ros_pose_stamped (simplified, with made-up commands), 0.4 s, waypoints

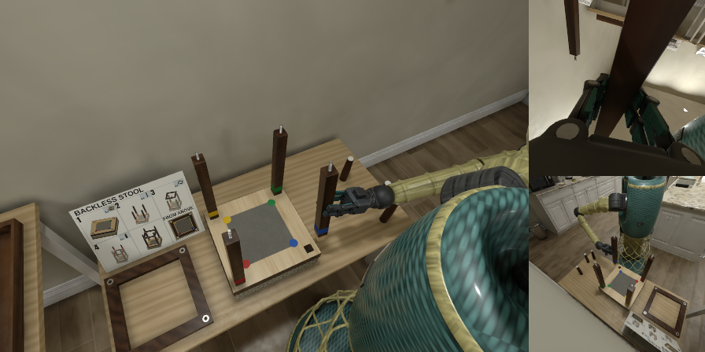R 372 -228 375, 60 76 27, -79 61 6, 38. Base. Camera 277 292 1181, 33 -50 -80, -83 -56 1
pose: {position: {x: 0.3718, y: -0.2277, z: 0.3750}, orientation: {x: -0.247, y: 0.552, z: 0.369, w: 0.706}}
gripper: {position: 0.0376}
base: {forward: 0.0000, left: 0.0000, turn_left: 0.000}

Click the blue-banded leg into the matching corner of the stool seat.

pose: {position: {x: 0.3684, y: -0.1836, z: 0.3615}, orientation: {x: -0.279, y: 0.503, z: 0.396, w: 0.715}}
gripper: {position: 0.0000}
base: {forward: 0.0002, left: 0.0000, turn_left: 0.001}
